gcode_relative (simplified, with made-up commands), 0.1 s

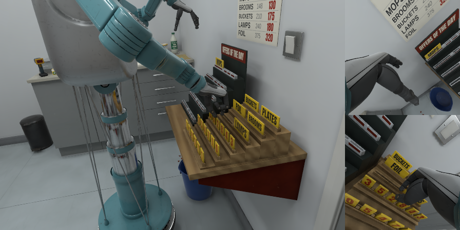R 426 -288 116, 13 0 -99, 99 -7 12, 4, tips 15 33 124, 15 61 125, 7 44 74. L 432 220 398, 0 0 -100, -100 0 0, 96, tips 15 12 123, 21 -106 124, 4 -106 125. Base. Camera 164 -1015 479, 11 90 -42, 98 -16 -9

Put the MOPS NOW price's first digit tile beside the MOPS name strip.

T1 G91 G1 X0.0 Y-0.9 Z-6.3 A0.0 B0.0 C0.0 S4.8
